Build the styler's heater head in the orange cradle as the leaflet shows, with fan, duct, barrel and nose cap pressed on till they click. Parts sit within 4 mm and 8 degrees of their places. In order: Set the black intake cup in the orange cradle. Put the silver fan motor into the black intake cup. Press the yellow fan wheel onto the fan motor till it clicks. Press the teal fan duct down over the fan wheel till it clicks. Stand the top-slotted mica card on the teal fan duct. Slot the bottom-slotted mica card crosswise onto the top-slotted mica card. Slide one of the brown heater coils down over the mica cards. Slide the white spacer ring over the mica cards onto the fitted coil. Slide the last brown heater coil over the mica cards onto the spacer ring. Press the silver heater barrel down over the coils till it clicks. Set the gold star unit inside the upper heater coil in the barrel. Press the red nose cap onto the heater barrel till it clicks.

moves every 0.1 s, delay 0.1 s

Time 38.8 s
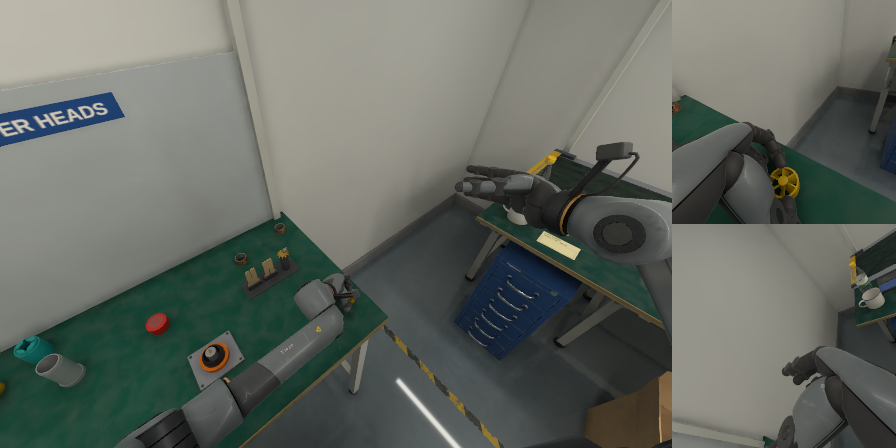C545 R560570351415519549552534578096t517487622i529606623m506607625r482607621e611600236 L510682356543591498509494401017t518478607i526432608m506456573r487460564e442618259 E490545

L500501500t500496499i500506498m500500497r500500497
Lt500495499i500507498m500500497r500500497
Lt500494498i499508497m500500497r500500497
L499498500t500493498i499510496m500500497
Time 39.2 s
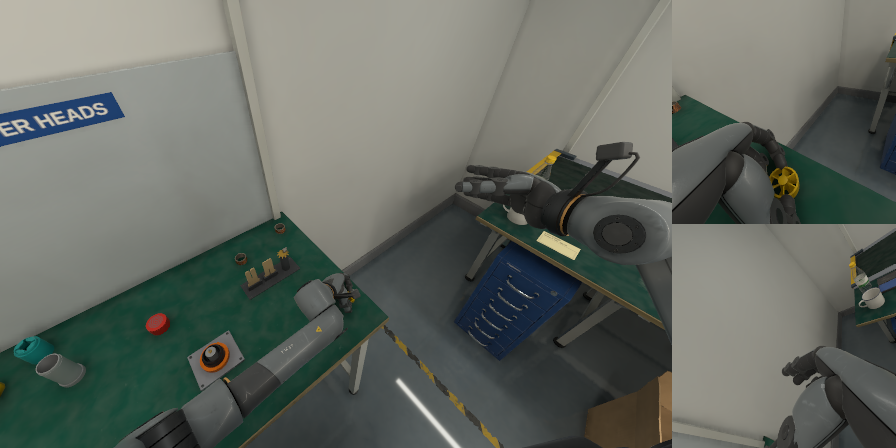C545 R560570351415519549552534578096t517487622i529606623m506607625r482607621e611600236 L510682356543590498509494401017t518477607i526432609m506456569r487460561e442618260 E490545

L497488500t500492498m500500497r500499497
L491476498t501494499i499509497m500500497e479498501
L476468494500498500500t502497499i500506498m500500497e467499493
L461464490500496500500t502498499m500499498r500499499e463501483
